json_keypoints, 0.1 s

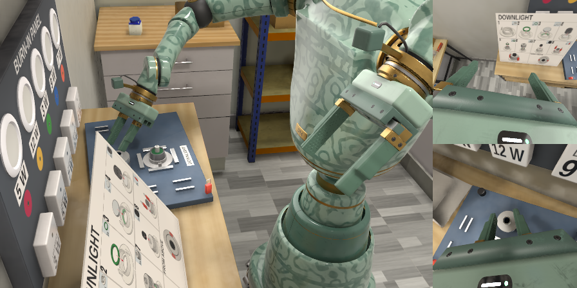R 615 -105 92, 59 38 -71, 54 -84 0, 36. L 389 454 402, 67 7 -74, -17 -95 -25, 110. Base. Camera 658 810 722, -26 -77 -58, -95 30 3
{"right": {"points": [543.8, -149.6, 177.5, 599.9, -81.1, 91.9, 629.8, -128.0, 92.0]}, "left": {"points": [309.1, 444.9, 490.5, 378.2, 391.8, 385.5, 400.2, 515.8, 417.8]}, "base": [0.0, 0.0, 0.000]}

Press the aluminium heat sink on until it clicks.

{"right": {"points": [542.7, -148.8, 173.7, 600.0, -80.3, 88.7, 629.5, -127.5, 88.9]}, "left": {"points": [309.0, 444.7, 490.5, 378.2, 391.7, 385.5, 400.2, 515.6, 417.9]}, "base": [0.0, -0.1, 0.000]}
